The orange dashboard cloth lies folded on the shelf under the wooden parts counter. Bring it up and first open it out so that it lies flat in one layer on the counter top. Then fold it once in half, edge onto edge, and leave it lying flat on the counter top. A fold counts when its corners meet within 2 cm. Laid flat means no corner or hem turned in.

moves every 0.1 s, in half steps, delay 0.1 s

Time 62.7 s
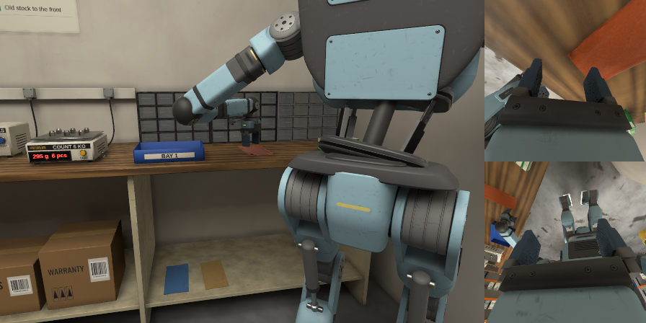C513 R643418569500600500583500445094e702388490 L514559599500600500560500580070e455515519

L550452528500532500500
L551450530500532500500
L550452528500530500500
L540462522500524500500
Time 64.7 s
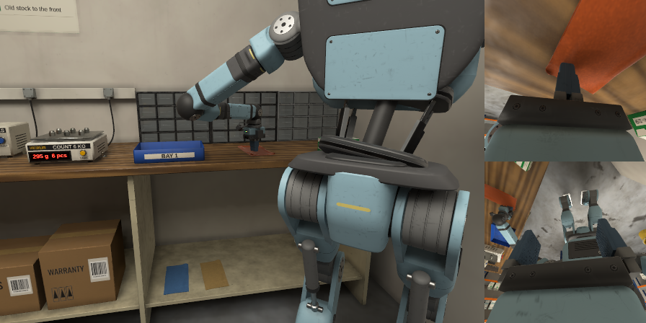C513 R643418569500600500583500445094e702388490 L517570607501600500581500559000e456512529

L489512479
L488506477
L488504481
L493504490
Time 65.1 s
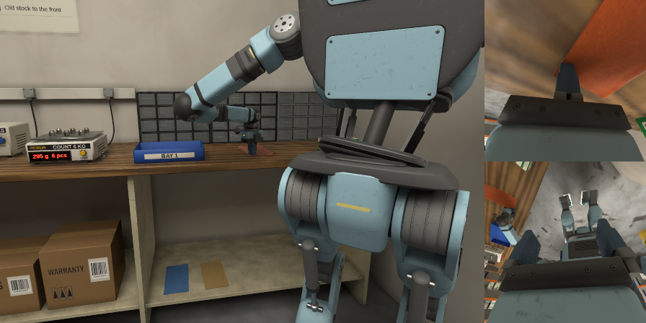C513 R643418569500600500583500445094e702388490 L515573603501600500581499559000e455513525

L497506495
L501506497
hold
hold
L500502500
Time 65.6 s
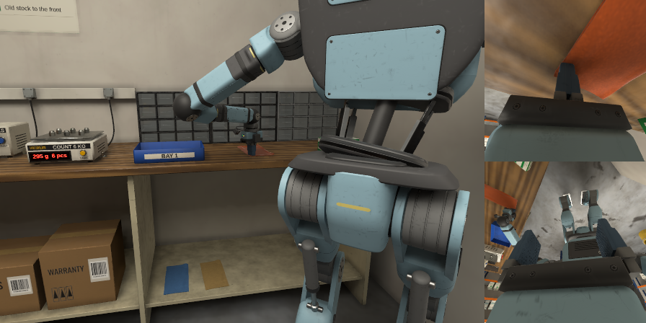C513 R643418569500600500583500445094e702388490 L514573602501600500581499559000e454512523

L500492500
L500476500500500500540
L496446502500500500540
L492428502500504500540
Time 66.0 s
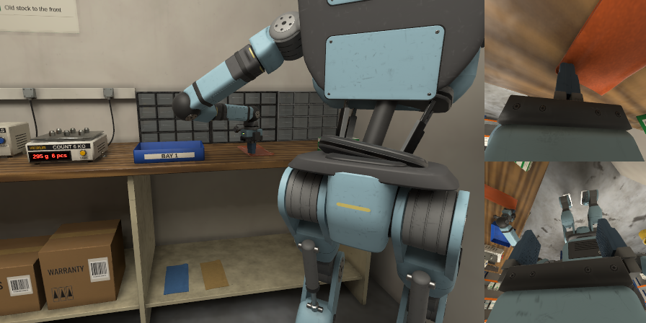C513 R643418569500600500583500444094e702388490 L514569602501600500581499559000e454512523

L487438505500516500540
L481456507500526500540
L476462510498530501540
L472462512499532503534
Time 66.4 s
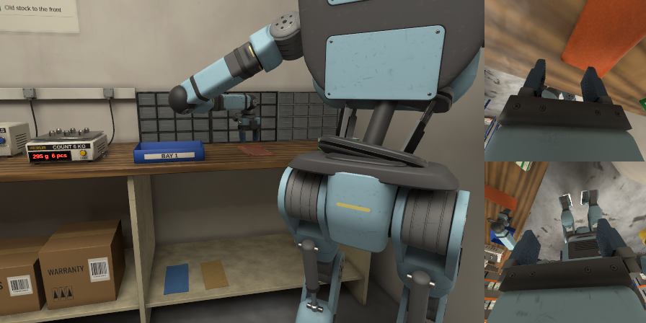C513 R643418569500600500583500445094e702388490 L511557603501600500588499547070e451506523

L472462512501532502500
L474462511500530500500e487472500
L480468508500524500500
L485480506500518500500
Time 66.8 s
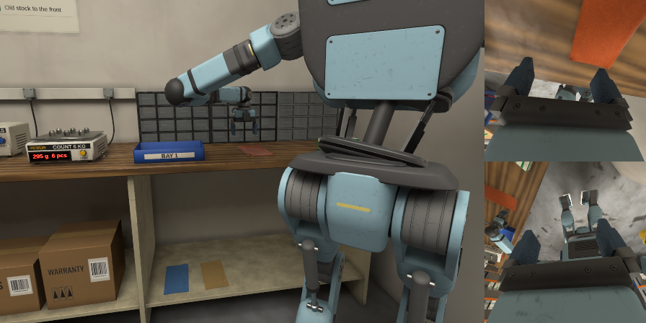C513 R643418569500600500583500445094e702388490 L505548606500600500597500525094e448500524

L493490504
hold
L500500500
hold
